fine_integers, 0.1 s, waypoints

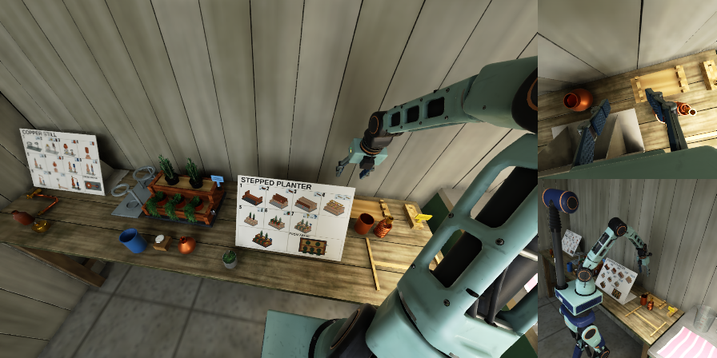R 584 -84 249, 35 0 -94, 0 -100 0, 78. Base. Camera 1 147 759, 70 11 -71, 15 -99 0
58422,-8379,24891,30896,31,5525,7781,0,0,0

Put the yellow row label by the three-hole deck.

57857,-11147,24409,30792,-111,5789,7782,9,-22,0
